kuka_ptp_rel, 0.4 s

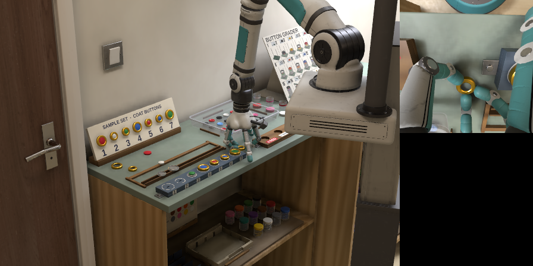R joints 37 54 116 0 10 -49, 393 -249 2, 0 0 -100, 98 21 0, 25, tips 0 -20 132, 110 -36 132, 12 16 132, -12 17 132, -110 -36 132. Torso joints 850. Base. Camera -89 1738 955, 28 -87 -40, -95 -30 -1

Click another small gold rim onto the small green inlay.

PTP_REL {A1 -2.71, A2 -4.27, A3 3.05, A4 0.05, A5 1.20, A6 2.66}
GRIP(9.9)
SET_thumb({thumb_x 0.0, thumb_y 1.1, thumb_z -0.6})
SET_index({index_x -5.0, index_y 1.9, index_z 4.5})
SET_middle({middle_x -1.0, middle_y -0.5, middle_z -0.1})
SET_ring({ring_x 1.3, ring_y -1.0, ring_z -0.8})
SET_little({little_x 6.9, little_y 2.2, little_z 4.9})
